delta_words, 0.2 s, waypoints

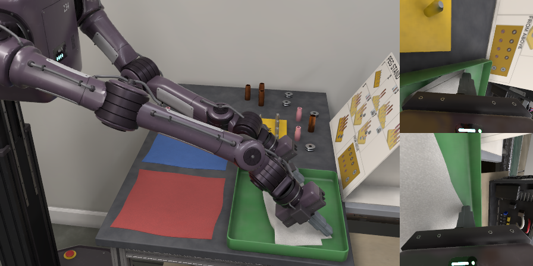R 294 754 822, 70 70 -12, 69 -71 -12, 0. L 266 750 1022, 70 71 -12, 70 -71 -11, 0. Base. Camera 1604, 0 51 86, 100 1 0

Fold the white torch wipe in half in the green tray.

R left 4 down 5 near 3 tipleft 1 open 1 L right 1 down 2 near 1 tipaway 0 open 1 B500500500
